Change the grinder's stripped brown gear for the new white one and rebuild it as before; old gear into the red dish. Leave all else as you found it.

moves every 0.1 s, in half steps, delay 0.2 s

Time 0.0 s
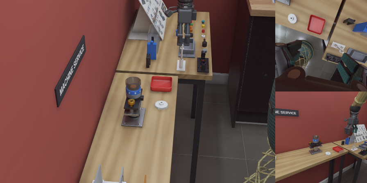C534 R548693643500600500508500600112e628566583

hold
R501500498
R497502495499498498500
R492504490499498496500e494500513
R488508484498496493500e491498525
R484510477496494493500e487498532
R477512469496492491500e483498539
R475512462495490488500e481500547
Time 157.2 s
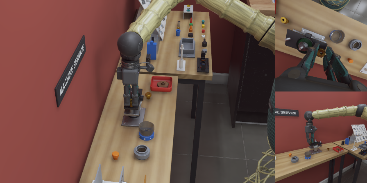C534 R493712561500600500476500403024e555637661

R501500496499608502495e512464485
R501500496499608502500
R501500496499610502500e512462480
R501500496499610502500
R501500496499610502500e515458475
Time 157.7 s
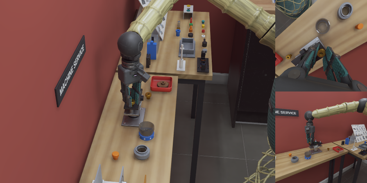C534 R493712561500600500405500469023e558628657

R501500496499610502500
R501500496501610502500e518456472
R501500498501610502500
R501500498499612502500e520452464
R501500498501614502500
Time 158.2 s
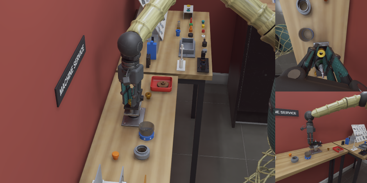C534 R493712560500600500424500565023e563616649

R501500498501614502500e523450453
R501500498501616502500
R500500500501618502500e528450443
R500500500502598501500
R500500500502570501500
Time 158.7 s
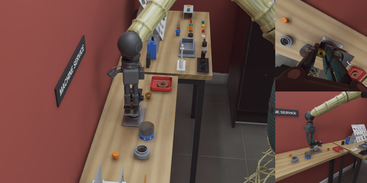C534 R493713560500600499521501598023e569603637

R500500500502554501500e515476467
R500500500502548501500
R500500500502548501500
R500500500500500500500
hold
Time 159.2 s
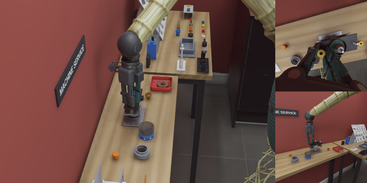C534 R493713560500600500568500573023e573596627

hold
hold
hold
R500500500500498500510
hold
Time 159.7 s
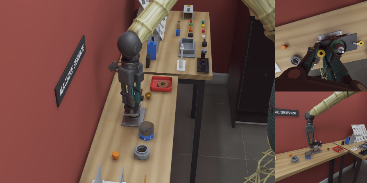C534 R493713560500600499562500578023e573597629

hold
hold
hold
hold
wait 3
R500486500e502498507
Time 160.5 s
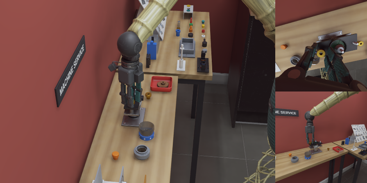C534 R493713560500600499562500579033e573597629

R500466500500500500504e510492509
R504452509500486500500e516490523
R510450524500466500500e518496547
R516458546500440500500e519508576
R523474567501416498500e516522600
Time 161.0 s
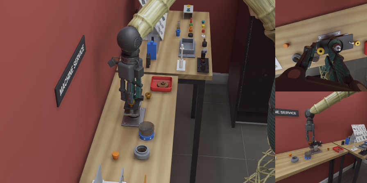C534 R493705561500600499556500583037e576596635

R527490576501400498500e512536613
R528504578501396498500e510546615
R528516580501394498500e511552611
R528524580501394498500e513558605
R528534580501394498500e514564601
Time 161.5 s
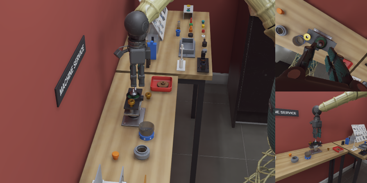C534 R500701580500600500476500597037e580605664

R528546578501394498500e515568595
R525560573501400498500e514570585
R524572565501412498500e511568574
R518574548501432498500e504558553
R510566530501456498500e498542531
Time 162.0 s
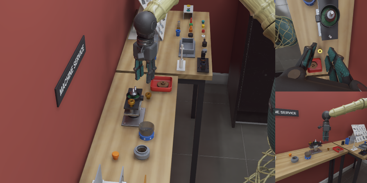C534 R508714601499600500407499536037e585624689

R506552514500478500500e494528515
R503538505500492500500e492518506
R501520502
R500508500
R501500498500500500500
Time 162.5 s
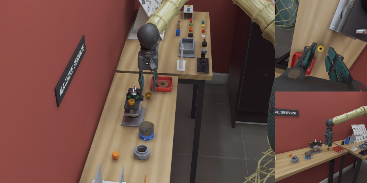C534 R510729608500600500400500507037e584631693

hold
hold
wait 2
R500520500
R502540501
R502544501
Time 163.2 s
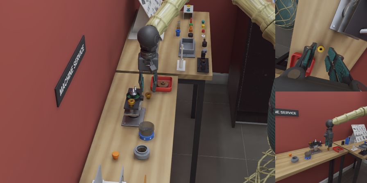C534 R510730608500600500400500507037e583631693

R500532500
R501516498
R501506498
hold
R500500500500500500478
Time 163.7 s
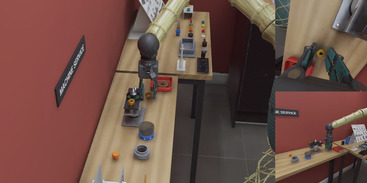C534 R510738608500600500400500507038e581633692

hold
hold
hold
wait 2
R501476498500500500490e507496504
R499450498500494500500e515488506
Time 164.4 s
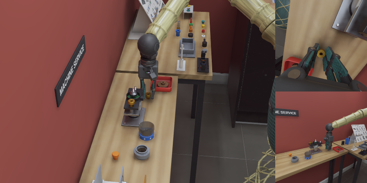C534 R510738608500600500400500507023e581634692

R494422490500472500500e515482500
R489408480500446500500e508482494
R483412471501420498500e497488489
R478428467501404498500e485498486
R477446465501398498500e478508483
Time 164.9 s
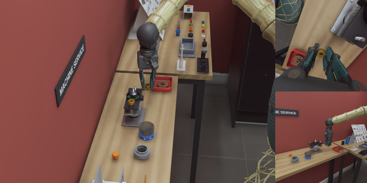C534 R508720605500600500402499479023e583630692

R477456465500396500500e474512482
R478464465500396500500e472514482
R478470465501396498500e470516481
R478480465499396498500e470520481
R478488465498400499500e470522481
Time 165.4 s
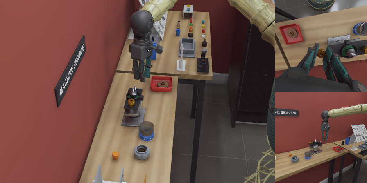C534 R502707596500600500461500408023e576633687

R481494470500412500500e472522482
R486500475500426500500e477518485
R490508483500446500500e484518491
R494514490500466500500
R497514495500484500500
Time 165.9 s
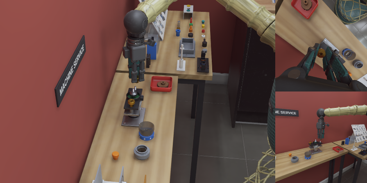C534 R497705588500600500540500408023e569638683

hold
hold
hold
hold
hold
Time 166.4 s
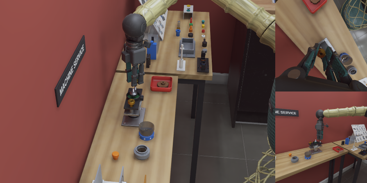C534 R496707588500600500549500413023e568639683

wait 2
R502502499
R502504499
R500508500
R500510500
R500510500
R500510500
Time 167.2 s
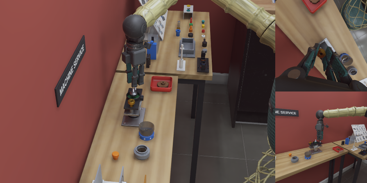C534 R497709588500600500549500413023e568640683

R500512500
R500518500
R500500500
hold
hold
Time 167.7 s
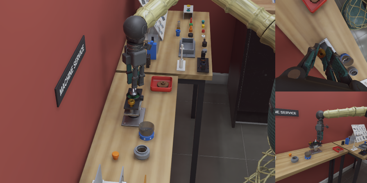C534 R497709588499600500549501413023e568640683

hold
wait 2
R502502499
R502502501
hold
R498504501
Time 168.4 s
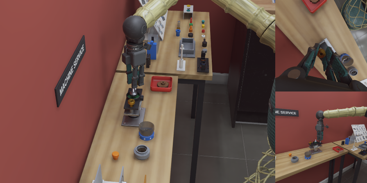C534 R497710588500600500549500413023e568639683

R496504501
R496504499
R497504495
R500502494
R504502495
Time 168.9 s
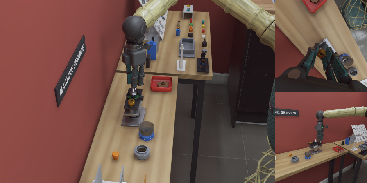C534 R496710588500600500549500413023e568639682

R504502499
R506504502
R503504503
R499504502
R498502501
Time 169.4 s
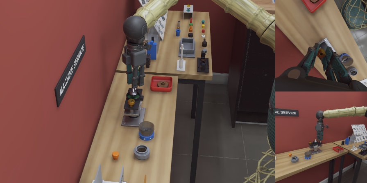C534 R497710587499600500549500413023e568639683

hold
R498502499
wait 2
R498504499
R498506499
R500510500
R500514500
R500518500
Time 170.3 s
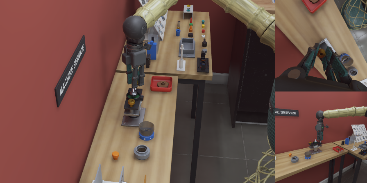C534 R497710588500600500549500413023e568639682

R498500499
hold
hold
hold
hold
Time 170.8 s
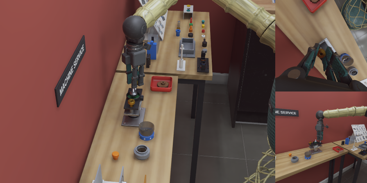C534 R496710588500600500549500413023e568639682

hold
R504502501
hold
R501504502
R497504503
R493504502
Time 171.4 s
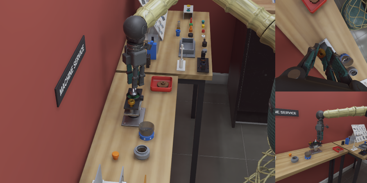C534 R497710588499600500549500413023e569639683

R492504498
R498502493
R501502490
R505502491498498501500
R506502491
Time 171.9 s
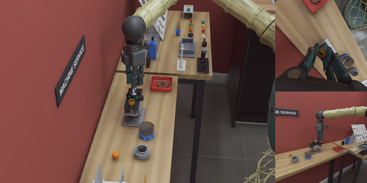C534 R496710588500600501549501413023e568638682

R507502496
R506502500
R502502499
R499502496
hold
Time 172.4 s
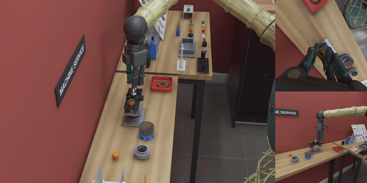C534 R497710588499600500550501413023e569638683

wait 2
R501504496
R501506498
R501510498
R501512498
R501516496
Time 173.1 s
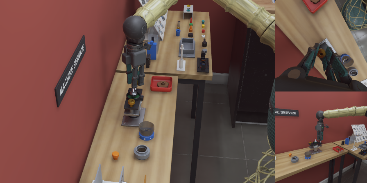C534 R497710588499600501550501413023e569638682

R502518494
R501498498
R501484496
hold
hold
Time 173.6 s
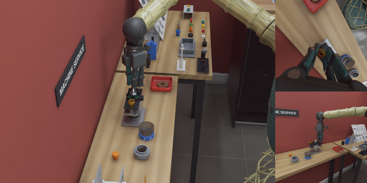C534 R496710588500600500550500413023e569638682

hold
R501500496500500500500
R502496494
R502488494498500499500
R502482494
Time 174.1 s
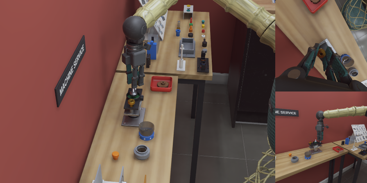C534 R496710588500600501549501413023e569638682

R501486496
hold
hold
hold
hold
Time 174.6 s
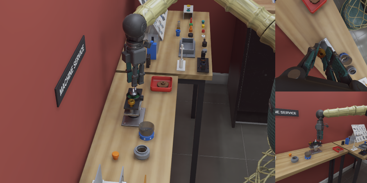C534 R497708587500600500550500413023e569637682

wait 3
R500502500
R500504500
R500508500
R500510500
R500510500
R500510500
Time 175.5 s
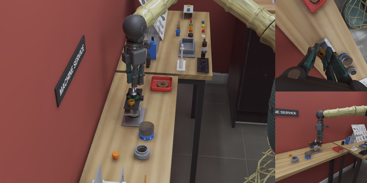C534 R497709588500600500550500413023e569638682

R500512500
R500518500
R500500500
hold
hold
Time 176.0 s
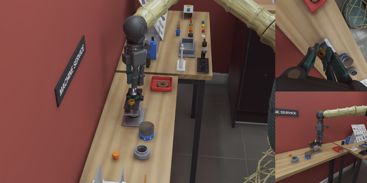C534 R497710588499600500550500413023e569637682

hold
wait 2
R502502501
hold
R501504502
R498504501
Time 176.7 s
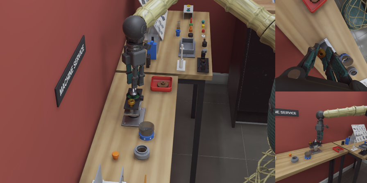C534 R497710588500600500550500413023e569637682

R496504501
R496504499
R499504496
hold
R503504497
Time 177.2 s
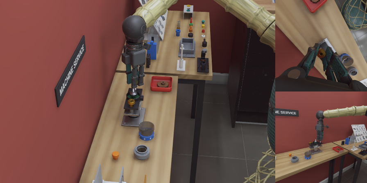C534 R496710588500600500549500413023e569637682

R505504497
R504504499
R501504502
hold
R498504501
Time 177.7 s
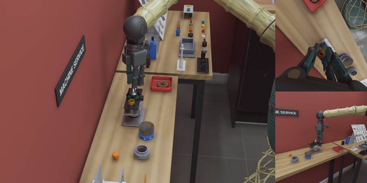C534 R497710587499600500550500413023e569637682

hold
hold
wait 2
R500506500
R500510500
R500514500
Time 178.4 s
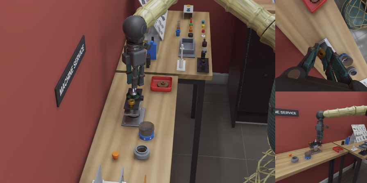C534 R497710588500600500550500413023e569637682

R498518499
R498500499500500500500
hold
hold
hold
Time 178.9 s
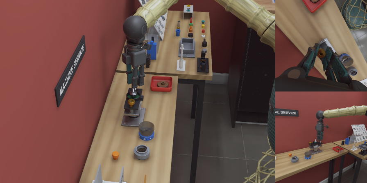C534 R496710588499600500550500413023e569637682

hold
hold
R504502501501500498500
R505504504
R501504504
R495504503
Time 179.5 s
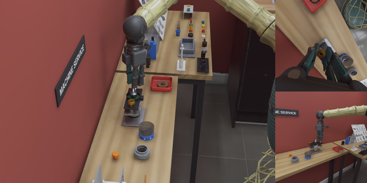C534 R497710588500600500550500413023e569637682

R492504500
R493502494
R498498491
R501498488
R505498491
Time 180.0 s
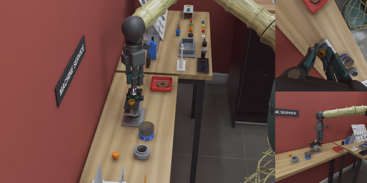C534 R496710588501600501549500413023e569637681

R506498491
R507498496
R507498498
R503498497
R502498494
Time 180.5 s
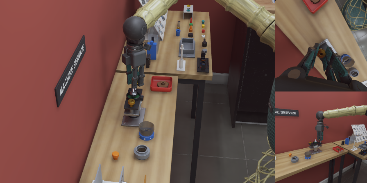C534 R497710588499600501549501413023e569636682

R500498494
hold
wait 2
R501500496
R501504496
R501506496
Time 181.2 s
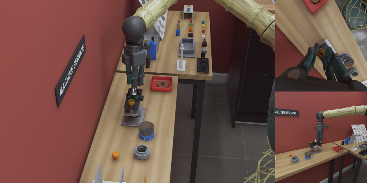C534 R496710588500600501549500413023e569636681

R501508496
R501508496
R501508496
R501506496
R502504494
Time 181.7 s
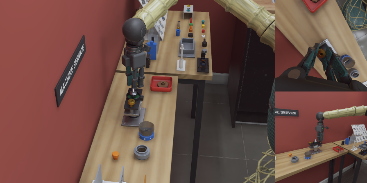C534 R496713589500600501549500413023e569637682

hold
R501500498500500500500
R501500496
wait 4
R501500496500506500500
R502500494499542502500
R502500494499582502500e505476489
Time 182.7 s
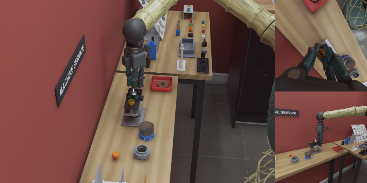C534 R496713589500600500549500413023e569637682

R502500494499604502500
R501500496499610502500e509466484
R501500496501610502500
R501500496501610502500e510464480
R501500496501610502500
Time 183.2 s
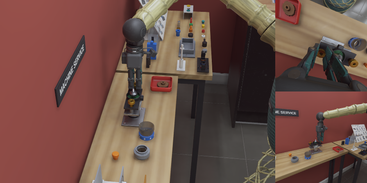C534 R496713588500600500471500404023e571629678

R501500496500610500500e511460476
R501500496500612500500
R501500496501612502500e512458470
R501500496501612502500
R501500498501612502500e514454464
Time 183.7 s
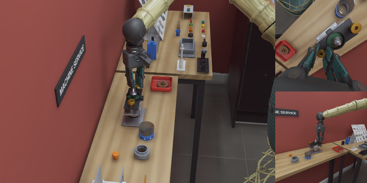C534 R496713588500600500403500474023e574618672

R501500498501614502500
R501500498501616502500e517450455
R502500499501616502500
R502500499501616502500e520446443
R502500499502618501500
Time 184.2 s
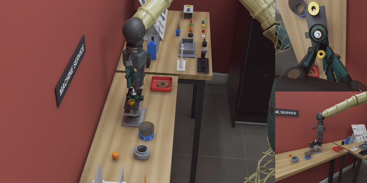C534 R496713588500600500430501571023e578606661

R502500501502620501500e520446429
R502500501504622501500
R502500501504622501500e521450417
R502500501504620501500
R502500501502620501500
